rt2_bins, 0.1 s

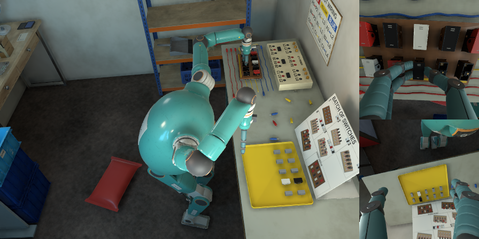R 319 -190 1153, 0 0 -100, 0 100 0, 126, tips 0 -75 146, 12 74 147, -12 74 147. L 309 678 869, 0 4 -100, 11 -99 -4, 17, tips 0 16 144, 12 -18 146, -12 -17 146. Base. Camera 315 -1017 2188, -20 64 -74, 98 17 -12

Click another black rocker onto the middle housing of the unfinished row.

0 128 128 128 128 128 128 0 128 128 128 128 128 128 128 128 128 128 128 126 128 128 128 251 128 128 128 128 128 128 128 128 128 128 128 128
